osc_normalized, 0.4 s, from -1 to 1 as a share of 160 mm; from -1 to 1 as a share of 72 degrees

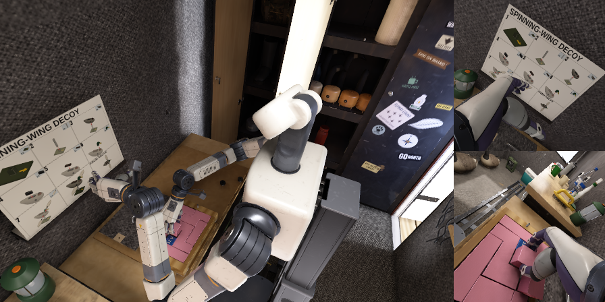R 422 30 862, 2 1 -100, 0 100 1, 35, tips 14 20 124, 24 70 125, 6 70 125, -10 43 56, -22 42 51. L 559 135 1221, 60 -72 -36, -77 -64 -3, 96, tips 15 12 123, 21 -106 124, 4 -106 125, -13 -107 122, -28 -104 102. Base. Camera 16 535 1841, 27 -71 -65, -91 -41 7

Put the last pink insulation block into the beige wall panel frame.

[0.000, 0.001, -0.058, 0.004, -0.006, -0.003, 0.57, 0.007, 0.000, -0.001, 0.000, 0.000, 0.000, 0.000, 0.000, 0.000, 0.000, 0.000, 0.000, 0.000, 0.000, 0.000, 0.000, 0.000, 0.000, 0.000, 0.000, 0.000, -1.00, 0.000, 0.000, 0.000, 0.000, 0.000, 0.000, 0.000, 0.000, 0.000, 0.000, 0.000, 0.000, 0.000, 0.000, 0.000, 0.000, 0.000, 0.000]
